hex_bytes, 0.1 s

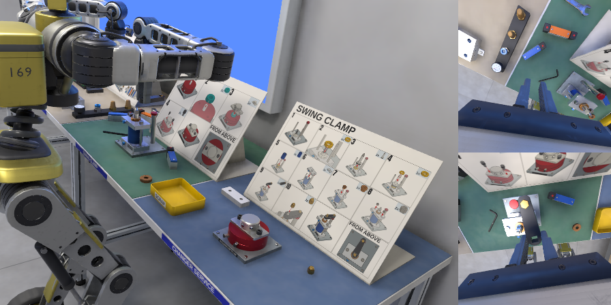R -217 381 1228, 0 100 -1, 69 -1 -73, 26. L -362 369 1452, -1 100 0, 83 1 -56, 19. Base. Camera 567, 5 40 92, 99 -12 0

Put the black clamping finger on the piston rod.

7F7775863804800852FFF800800800800800800D4D800800800
